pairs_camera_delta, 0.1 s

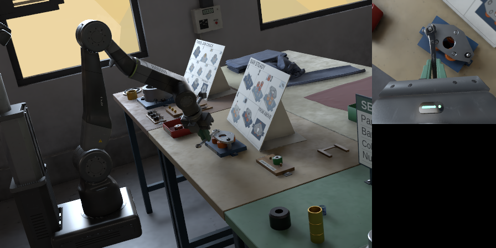R 77 53 1744, 37 68 63, 85 3 -53, 12. Base. Camera 697, -17 -93 -33

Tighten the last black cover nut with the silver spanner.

position x=-2 y=+0 z=+2 rotation rx=+0.7 ry=+1.4 rz=+0.3 grip=-12 | base forward=+0 left=+0 turn_left=+0.0
